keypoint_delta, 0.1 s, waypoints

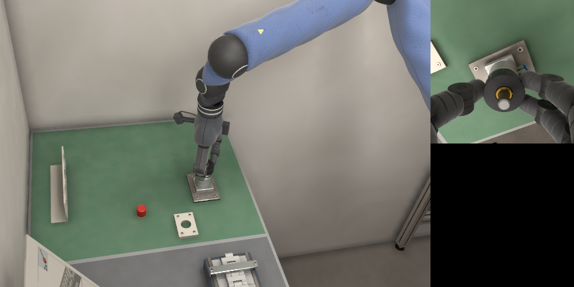R 59 921 945, 1 100 0, 23 0 97, 37, tips 0 -30 176, 15 29 178, -15 30 178. Base. Camera 1007, 6 66 74, 100 -9 0

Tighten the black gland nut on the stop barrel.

R500500501477500532519500465t500526490i500480494m500480494 B500500500
